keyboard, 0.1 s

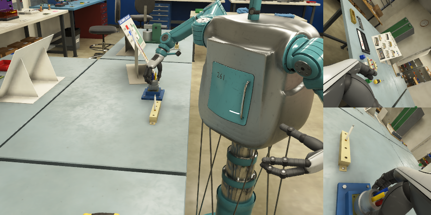R -30 533 1542, 0 100 0, -76 0 -65, 46, tips 11 16 124, 25 76 126, 7 77 126. L 279 370 625, -82 -5 57, 54 -38 75, 96, tips 15 12 123, 21 -106 124, 4 -106 125. Base. Camera 619, 1 41 91, 100 -2 0

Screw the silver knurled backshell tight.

R> r8 q3 z20 thumb 1 -3 0 index 0 6 0 middle 0 4 0
